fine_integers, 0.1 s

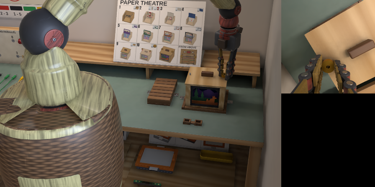R 465 -595 942, 0 0 -100, 67 74 0, 23. Base. Camera -913 -274 1708, 85 2 -52, -1 -100 -5
46489,-59516,94192,-11249,-29327,30,2289,0,0,0

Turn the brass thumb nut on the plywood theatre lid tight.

46578,-59534,94285,-11202,-29333,24,3406,2,-25,0
